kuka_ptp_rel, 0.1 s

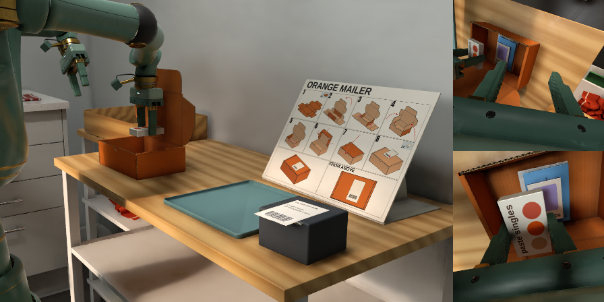R joints 89 -5 -104 60 118 -90 90, 503 52 119, -1 -1 -100, -3 100 0, 49. L joints 76 77 -74 113 134 -83 58, 405 290 226, 2 -51 -86, -5 86 -51, 60. Torso joints 365. Base. Camera -161 -1230 375, 58 79 -22, 80 -59 0

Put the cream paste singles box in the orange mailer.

R: PTP_REL {A1 -3.25, A2 -2.73, A3 -0.31, A4 -5.58, A5 -2.08, A6 1.78, A7 -2.89}
R: GRIP(44.2)
L: PTP_REL {A1 0.00, A2 0.05, A3 0.01, A4 0.06, A5 0.00, A6 0.02, A7 -0.01}
